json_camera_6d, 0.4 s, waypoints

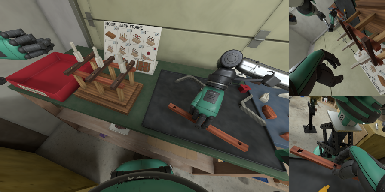R 227 100 368, 15 72 68, -65 59 -48, 15, tips 12 34 126, 21 63 127, 4 64 127, -10 40 66, -21 39 60. L -361 -195 347, 42 -70 58, -91 -34 25, 27, tips 15 -26 125, 24 -68 126, 6 -68 125, -10 -40 67, -22 -39 59. Base. Camera 449, 1 -63 -78
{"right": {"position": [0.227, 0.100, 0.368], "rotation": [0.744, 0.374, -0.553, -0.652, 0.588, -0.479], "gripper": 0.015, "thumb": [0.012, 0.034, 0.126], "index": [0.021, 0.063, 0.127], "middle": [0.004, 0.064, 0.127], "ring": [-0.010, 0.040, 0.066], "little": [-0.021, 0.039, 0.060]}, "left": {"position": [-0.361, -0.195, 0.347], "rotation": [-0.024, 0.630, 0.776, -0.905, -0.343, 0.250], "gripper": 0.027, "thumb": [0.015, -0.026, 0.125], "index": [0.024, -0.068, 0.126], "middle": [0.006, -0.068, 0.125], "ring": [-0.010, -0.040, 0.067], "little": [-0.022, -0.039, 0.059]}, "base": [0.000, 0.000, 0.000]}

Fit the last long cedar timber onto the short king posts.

{"right": {"position": [0.153, 0.038, 0.356], "rotation": [0.361, 0.584, -0.727, -0.931, 0.276, -0.240], "gripper": 0.001, "thumb": [0.013, 0.052, 0.120], "index": [0.021, 0.055, 0.125], "middle": [0.005, 0.055, 0.124], "ring": [-0.010, 0.040, 0.066], "little": [-0.021, 0.039, 0.060]}, "left": {"position": [-0.360, -0.195, 0.346], "rotation": [-0.027, 0.639, 0.769, -0.904, -0.344, 0.253], "gripper": 0.027, "thumb": [0.014, -0.026, 0.125], "index": [0.023, -0.068, 0.126], "middle": [0.006, -0.068, 0.125], "ring": [-0.010, -0.040, 0.067], "little": [-0.021, -0.039, 0.059]}, "base": [0.000, 0.000, 0.000]}
